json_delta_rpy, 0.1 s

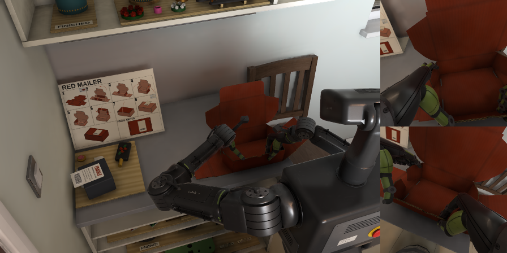R 437 -46 829, -16 37 -91, 98 -2 -18, 0, tips 15 33 123, 20 45 124, 6 46 122, -13 48 121, -27 49 109. L 497 89 849, -8 -44 -89, -96 -19 18, 96, tips 15 37 106, 22 -129 107, 3 -133 107, -13 -131 104, -31 -125 83. Base. Camera -335 487 1794, 72 -19 -66, -29 -96 -3

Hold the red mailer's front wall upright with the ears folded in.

{"left": {"position": {"x": -3.5, "y": 0.1, "z": -1.0}}}
